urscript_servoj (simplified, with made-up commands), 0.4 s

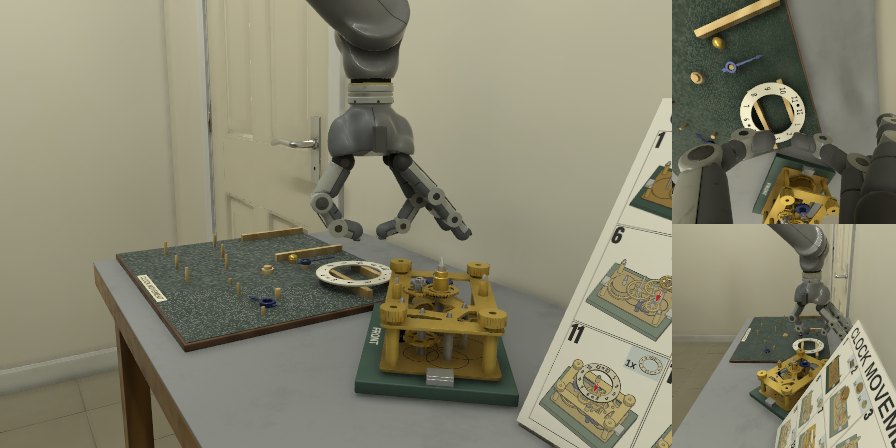R joints -42 57 -34 85 22 57 -1, 656 207 78, 1 -1 -100, 94 -33 1, 18, tips 0 -23 158, 30 119 161, 0 19 160, -30 121 160. Torso joints 876. Base. Camera 267 -438 267, 45 86 -22, 89 -46 1
servoj([-0.7277, 0.9986, -0.5912, 1.4771, 0.3834, 1.0018, -0.0102])
rq_move(224)
set_thumb([0.000, -0.023, 0.158])
set_index([0.030, 0.119, 0.161])
set_middle([0.000, 0.019, 0.160])
set_ring([-0.030, 0.121, 0.160])
set_torso([0.876])
set_base([0.000, 0.000, 0.0000])

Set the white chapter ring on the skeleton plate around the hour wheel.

servoj([-0.7392, 0.9653, -0.5722, 1.5088, 0.3644, 0.9803, -0.1395])
rq_move(226)
set_thumb([0.000, -0.022, 0.159])
set_index([0.030, 0.124, 0.158])
set_ring([-0.030, 0.124, 0.157])
set_base([0.000, 0.000, -0.0002])
